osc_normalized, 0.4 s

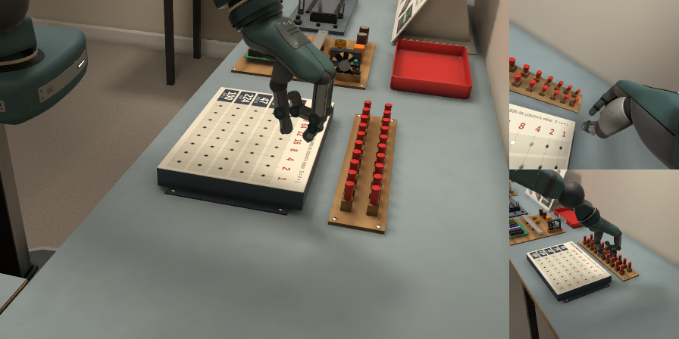R 600 -266 116, 0 0 -100, 89 -46 0, 7, tips 15 31 125, 16 62 125, 6 44 74. Camera 631 -936 447, -11 86 -51, 99 15 4

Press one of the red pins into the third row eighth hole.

[0.360, -0.006, -0.150, 0.005, 0.002, 0.074, 0.84, 0.000, 0.000, 0.000, 0.000, 0.000, 0.000, 0.000, 0.000, 0.000]
